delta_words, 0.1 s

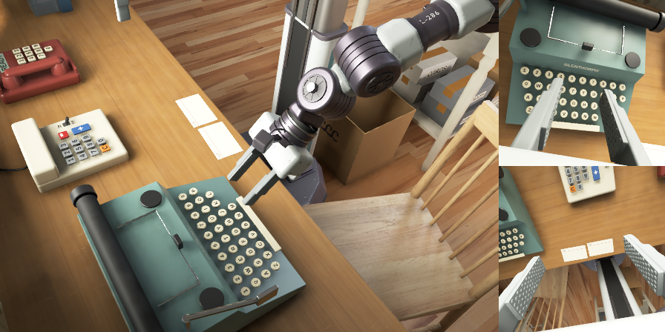R -234 431 774, 0 100 0, -54 0 84, 104. L 26 600 456, -55 80 -25, -48 -6 88, 46. Camera 1598, 5 76 65, 100 -7 0

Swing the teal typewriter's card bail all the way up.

R right 1 tipaway 0 L left 37 down 29 near 16 tipnear 4 ccw 2 tipleft 4
